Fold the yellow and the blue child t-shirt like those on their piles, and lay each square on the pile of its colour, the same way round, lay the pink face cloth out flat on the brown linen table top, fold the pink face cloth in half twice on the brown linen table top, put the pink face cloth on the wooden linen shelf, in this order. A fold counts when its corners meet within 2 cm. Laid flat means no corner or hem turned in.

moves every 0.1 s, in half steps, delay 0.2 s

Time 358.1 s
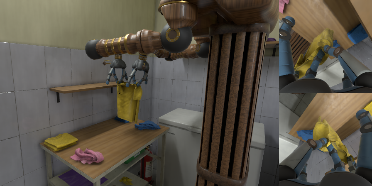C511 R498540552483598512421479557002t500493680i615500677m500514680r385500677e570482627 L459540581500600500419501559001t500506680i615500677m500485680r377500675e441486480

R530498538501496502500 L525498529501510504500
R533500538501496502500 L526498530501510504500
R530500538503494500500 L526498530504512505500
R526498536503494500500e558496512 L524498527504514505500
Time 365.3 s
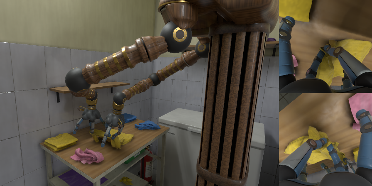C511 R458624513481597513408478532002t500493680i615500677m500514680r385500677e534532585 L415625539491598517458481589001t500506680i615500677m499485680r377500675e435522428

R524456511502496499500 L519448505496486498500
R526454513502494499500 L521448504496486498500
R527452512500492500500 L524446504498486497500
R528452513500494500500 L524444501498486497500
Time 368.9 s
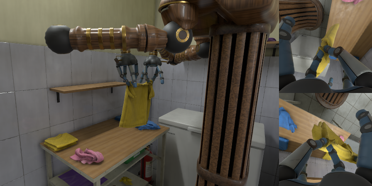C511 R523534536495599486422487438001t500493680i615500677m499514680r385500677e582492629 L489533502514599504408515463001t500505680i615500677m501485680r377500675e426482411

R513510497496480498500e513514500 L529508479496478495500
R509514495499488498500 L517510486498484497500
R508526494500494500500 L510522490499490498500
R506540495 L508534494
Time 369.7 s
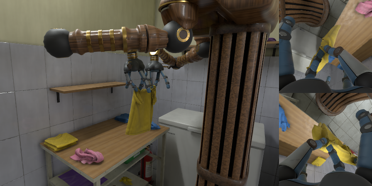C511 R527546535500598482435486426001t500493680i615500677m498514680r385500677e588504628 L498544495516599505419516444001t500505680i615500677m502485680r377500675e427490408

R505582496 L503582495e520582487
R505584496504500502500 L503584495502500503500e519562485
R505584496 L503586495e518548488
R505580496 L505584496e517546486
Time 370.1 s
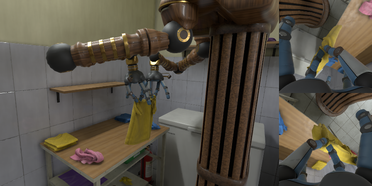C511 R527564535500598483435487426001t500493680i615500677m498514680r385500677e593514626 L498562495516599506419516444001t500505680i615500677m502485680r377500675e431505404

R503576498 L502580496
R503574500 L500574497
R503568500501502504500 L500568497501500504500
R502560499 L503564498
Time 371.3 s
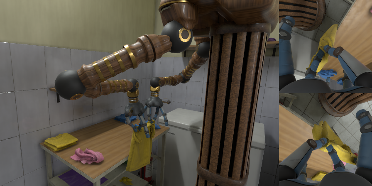C511 R527608535495599486435486425001t500493680i615500677m498514680r385500677e603532618 L498607495511599509418514444001t500505680i615500677m502485680r377500675e441527398

R498540501502500503500 L497540500e513520497
R500538503502500503500 L497538500502500503500e523532490
R500534503 L497536500e534544485
R498530501 L500530500e527534489
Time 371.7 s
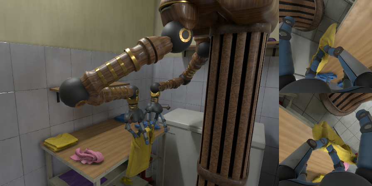C511 R526617535493599488435486425001t500493680i615500677m498514680r385500677e604535616 L497617495510599510418513445001t500505680i615500677m502485680r377500675e445533396

R500516500501500502500 L500518500e512516498
R502504499
hold
hold
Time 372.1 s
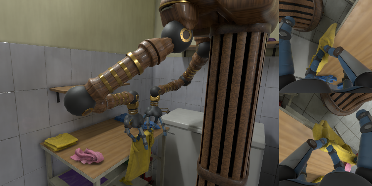C511 R526623535492599488435486425001t500493680i615500677m498514680r385500677e605537616 L497622495509599510418513445001t500505680i615500677m502485680r377500675e448538394

hold
hold
hold
R501500502 L503500500
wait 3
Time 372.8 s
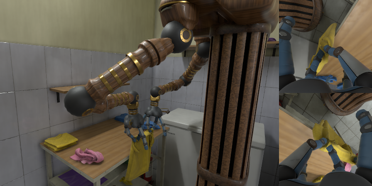C511 R526623536492599488435486425001t500493680i615500677m498514680r385500677e605537616 L497622496509599511418513445001t500505680i615500677m502485680r377500675e449538394

R494504505 L494506502501500502500
R486512511 L485512507
R481516515 L479516512
R480518516 L477520513
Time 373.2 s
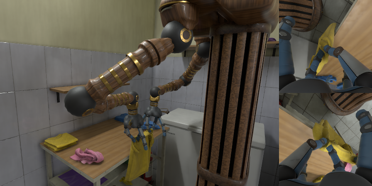C511 R524624537492599488435486425001t500493680i615500677m498514680r385500677e604537616 L495624497508599511418513445001t500505680i615500677m502485680r377500675e449538395

R477520516 L476520514
R475520517 L474520515
R475520520501500502500 L472520517
R473518521 L470520516
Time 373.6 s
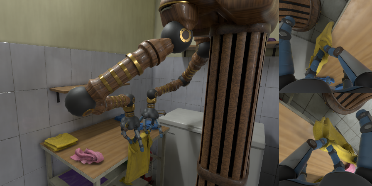C511 R519629541493599488435486425001t500493680i615500677m498514680r385500677e601538615 L489629500508599511418513445001t500505680i615500677m502485680r377500675e448539397

R469516522 L466518519501498502500
R467514523 L466514522
R466510524501500502500 L465510523
R465506527 L463506524501500502500
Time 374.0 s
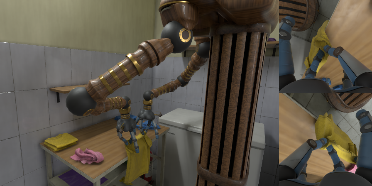C511 R512633546492599488435486425001t500493680i615500677m499514680r385500677e598538614 L482633505508599511418513444001t500505680i615500677m501485680r377500675e448540400

R464504529502500503500 L463504527502500503500
R461504528 L461502528504500505500
R460502529502500503500 L458502528
R459502532504502505500 L458502528502500503500
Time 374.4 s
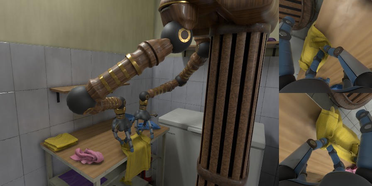C511 R503634552491599489435486425001t500493680i615500677m499514680r385500677e593537614 L473634511507599512418513445001t500505680i615500677m501485680r377500675e446539404

R458502531 L458502531504500505500
R456502532501500504500 L455502530
R456502535504500505500 L454502532501500504500
R456500535e472490500 L453500534502498506500
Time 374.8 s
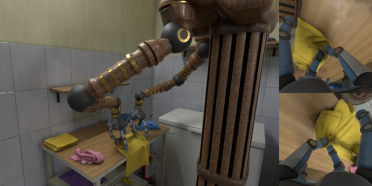C511 R493635559489599490435485425001t500493680i615500677m499514680r385500677e589537614 L463635518505599514418512445001t500505680i615500677m501485680r377500675e445538409

R455500533502500503500e469488499 L452500533504498505500
R453500534504500505500e472492497 L454500532
R455500536504502505500e473494495 L452500533504500505500
R453498534504502505500e471494495 L452498533
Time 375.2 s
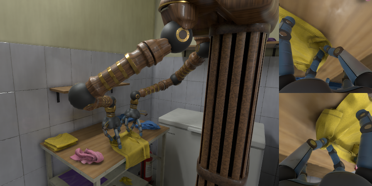C511 R482636567487599492436486425001t500493680i615500677m499514680r385500677e582535613 L453636526503599515418511444001t500505680i615500677m501485680r377500675e444537415

R453498534e469494494 L455498533504500505500
R456498535502500503500e469494494 L455498533
R458498534504500505500e469494494 L455498533504500505500
R455498533504500505500e471494492 L455498530
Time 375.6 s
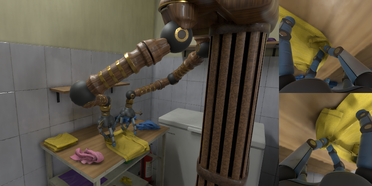C511 R472636575485599494436485425001t500493680i615500677m499514680r385500677e576533612 L442636534501599517417510445001t500505680i615500677m501485680r377500675e442535422

R456498532504500505500e470496491 L458498531504498505500
R459498532504502505500e470496491 L457498529504498505500
R460498529504502505500e471496490 L458498528502500506500
R460498529504500505500e470496488 L458496528503500508500
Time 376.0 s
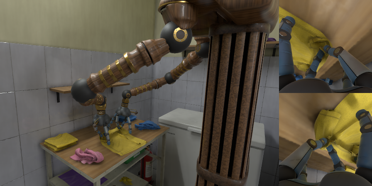C511 R461636582482598496436485425001t500493680i615500677m499514680r385500677e570532611 L432636541498598519417509444001t500505680i615500677m501485680r377500675e441534429

R461498531504500505500e469496486 L461498528
R462498530504502505500e472496487 L461498528504500505500
R464496526504500505500e472496487 L463498527504498505500
R465496527504500505500e469496486 L465498523504498505500
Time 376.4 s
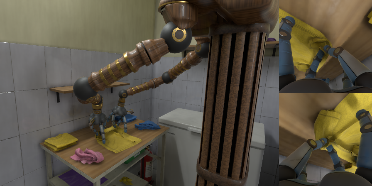C511 R452636589479598497436484425001t500493680i615500677m499514680r385500677e563531608 L422636548495598520417507445001t500505680i615500677m501485680r377500675e441532436

R467498526504500505500e470496485 L465496523504500505500
R469498525504502505500e470498485 L467496523504500505500
R470496524e469496484 L471498521
R472496522502500503500 L472498520502500503500
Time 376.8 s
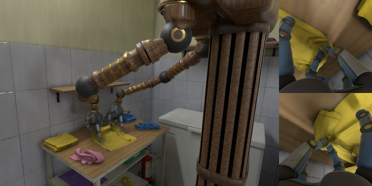C511 R444636595477597499436484424001t500493680i615500677m499514680r385500677e558530606 L414636554492597522417506444001t500505680i615500677m501485680r377500675e442531442

R474498518504500505500 L474498518504500505500
R477498516 L475498517
R480498516502500503500 L478498515501500504500
R483498514 L482496512
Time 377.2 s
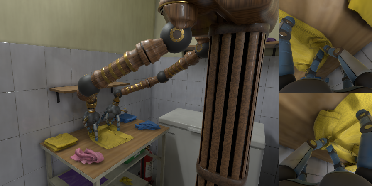C511 R437636599475597501437484424001t500493680i615500677m499514680r385500677e553529603 L408636558491597524417506445001t500505680i615500677m501485680r377500675e442531447

R491498507 L491498507
R498496501 L498496501501498502500
hold
L502498496
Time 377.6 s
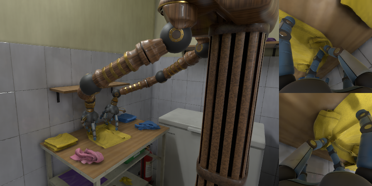C511 R434636601474597501437484424001t500493680i615500677m499514680r385500677e551529602 L405636560490596524417505444001t500505680i615500677m501485680r377500675e443530450

hold
R503498500501500502500 Lr497500498
Rt500501497i507500497m501494495r493500497 Lt500499497i507500497m499506495r491500495
Rt500485500i520500489m501509499r481500490 Lt500517500i517500491m499492498r482500488
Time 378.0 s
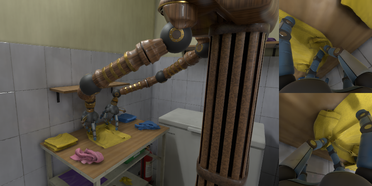C511 R434636601473596502437484424001t500493680i615500677m499514680r385500677e551529602 L405636560489596524417505444001t500505680i615500677m501485680r377500675e443530450

Rt500474500m501521499r478500487 Lt500528500i527500483m499480499r476500482
Rt500476500i520500487m501524500 Li522500485m499477501r482500486
Rt500482499i515500489m501518501r487500490 Lt500518500i515500488m500483502
Ri511500491m500508501r490500491 Li507500494m500493501
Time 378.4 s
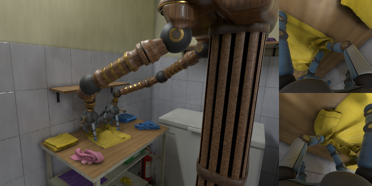C511 R435636602473596502437484424038t500471680i635500666m500529678r364500666e551529602 L405636560489596524417505444039t500529679i639500663m500470678r358500661e443530450

Rt500496500
hold
Ri503500497
hold
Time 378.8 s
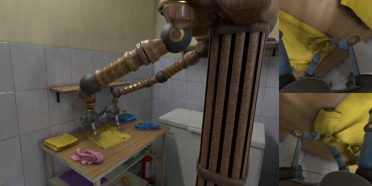C511 R435636602473596502437484424055t500463679i643500660m500537679r355500658e551529602 L405636560489596524417505444054t500537679i646500657m500463679r354500658e443530450

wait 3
R509486495 L505488493
R518474494 L508476488500498500500
R523466494e516484520 L510470484502494499500
R528464493501500502500 L512468483502494499500
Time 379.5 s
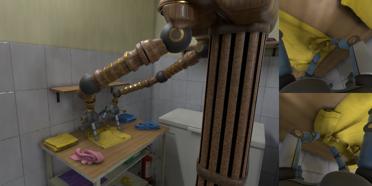C511 R435634601473596502437484424055t500463679i643500660m500537679r354500657e554528604 L405635559489596524417505444054t500537679i646500657m500463679r354500658e442529447

R532468492 L514470479502494499500
R537474491502500499500 L517472479502494499500
R542480492501498494500 L519480475499494498500
R545482492499498493500 L522484473496494495500
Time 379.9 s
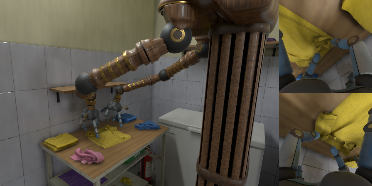C511 R442627600472596503437484424055t500463679i643500660m500537679r354500657e561526611 L408628555488596525420506440054t500537679i646500657m500463679r354500658e439528440

R549482492498496491500 L526488472495492494500
R556484494498496491500e524486517 L529488469493492495500
R560486496498496491500 L535490467492492496500
R563486493500496490500 L537490466492492493500
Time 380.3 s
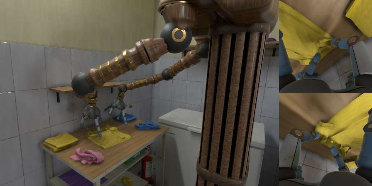C511 R452623598477597503438487423055t500463679i643500660m500537679r354500657e568523615 L412625550490597522424507435054t500537679i646500657m500463679r354500658e438528434

R565488492500496490500 L537492463492492493500
R565490492498496491500 L537492463491492495500e496494488
R567492491498496491500 L538494465491492495500
R567494491500496490500e526486513 L540494466492492493500
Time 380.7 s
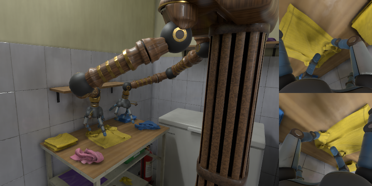C511 R466621597483598502439491421055t500463679i643500660m500537679r354500657e578521619 L420623542492598516429506430054t500537679i646500657m500463679r354500658e438527429

R563496489498496488500 L540496466492492493500
R558498487498496488500 L536498469492492493500
R558500487500498490500 L537502473492494496500
R553498486498500491500 L536504474492494496500
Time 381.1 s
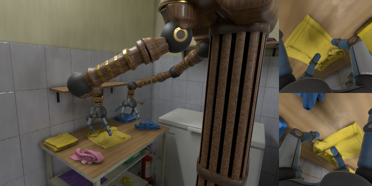C511 R480620595489599501441494419055t500463679i643500660m500537679r354500657e585519622 L429622534495599510434504425054t500537679i646500657m500463679r354500658e438528425

R550498486498500491500 L533508477492494496500
R547500486499500493500 L530510476492494496500
R544500485499500493500e512492506 L528512480493494495500
R540498486499500493500 L525514480495496497500
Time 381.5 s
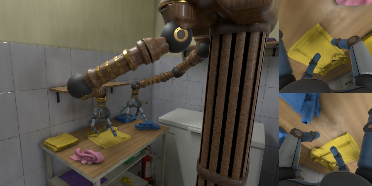C511 R492620592495600501441497419055t500463679i643500660m500537679r354500657e591519624 L436624529497600505437502422054t500537679i646500657m500463679r354500658e439529424

R536498487499500493500 L522512483496496498500
R530498489 L519508485496496498500
R518498494 L511504491
R508500497499500498500
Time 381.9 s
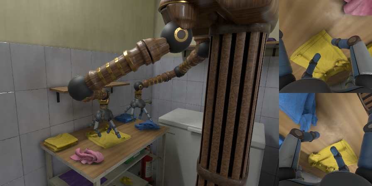C511 R500620590499600500441500419055t500463679i643500660m500537679r354500657e595518625 L441627525499600501441500420054t500537679i646500657m500463679r354500658e440532423

hold
hold
R500498497
hold
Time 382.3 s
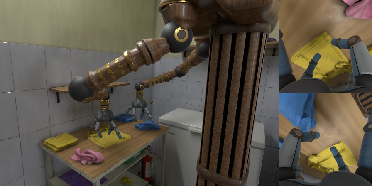C511 R502620590500600500441500419055t500463679i643500660m500537679r354500657e595518625 L442627525500600500441500419054t500537679i646500657m500463679r354500658e440532423

L503498498
R500498497
hold
R500498497
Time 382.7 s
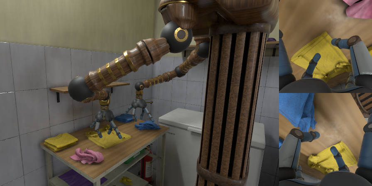C511 R502620589500600500441500419055t500463679i643500660m500537679r354500657e595518625 L442627525500600500441500419054t500537679i646500657m500463679r354500658e440532423

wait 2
L505504503
L509510508
L513514513
L513516513
